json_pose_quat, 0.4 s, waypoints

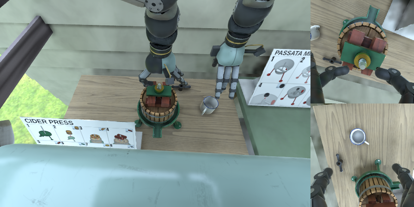R 466 -227 305, -3 -8 -100, -100 1 3, 118, tips 0 -69 145, 23 102 129, 0 67 147, -23 103 129. L 417 2 306, 0 0 -100, -26 97 0, 44, tips 0 32 129, 23 -95 136, 0 -30 130, -23 -94 136. Base. Camera 119 2 697, 48 2 -88, 5 -100 0
{"right": {"position": [0.466, -0.227, 0.305], "rotation": [0.038, 0.703, -0.710, 0.017], "gripper": 0.118, "thumb": [0.000, -0.069, 0.145], "index": [0.023, 0.102, 0.129], "middle": [0.000, 0.067, 0.147], "ring": [-0.023, 0.103, 0.129]}, "left": {"position": [0.417, 0.002, 0.306], "rotation": [0.000, 0.130, -0.991, 0.000], "gripper": 0.044, "thumb": [0.000, 0.032, 0.129], "index": [0.023, -0.095, 0.136], "middle": [0.000, -0.030, 0.130], "ring": [-0.023, -0.094, 0.136]}, "base": [0.000, 0.000, 0.000]}

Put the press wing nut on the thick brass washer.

{"right": {"position": [0.470, -0.225, 0.302], "rotation": [0.037, 0.703, -0.710, 0.018], "gripper": 0.113, "thumb": [0.000, -0.065, 0.145], "index": [0.023, 0.102, 0.130], "middle": [0.000, 0.063, 0.147]}, "left": {"position": [0.420, 0.004, 0.305], "rotation": [0.000, 0.130, -0.992, -0.001], "gripper": 0.046, "thumb": [0.000, 0.033, 0.130], "index": [0.023, -0.103, 0.129], "middle": [0.000, -0.030, 0.131], "ring": [-0.023, -0.103, 0.129]}, "base": [0.000, 0.000, -0.001]}
